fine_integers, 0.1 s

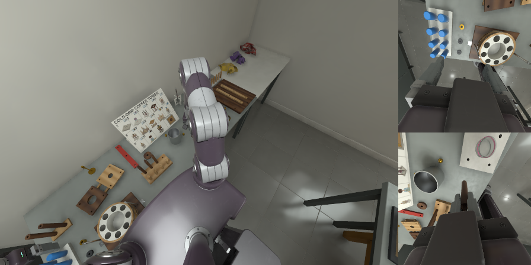R 350 -382 233, 0 1 -100, -84 -55 -1, 17. L 323 433 303, 0 0 -100, 0 -100 0, 94. Base. Head -48 58. Camera -11 -51 962, 36 -39 -85, -74 -67 0
35022,-38160,23255,-27498,14910,89,1677,32270,43256,30302,31394,-2,-29,9400,0,0,0,-8318,10121

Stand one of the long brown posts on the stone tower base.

33024,-43713,23886,-27597,14966,112,0,32261,43242,30309,31407,-1,-16,9400,1,-6,-1,-8312,10120
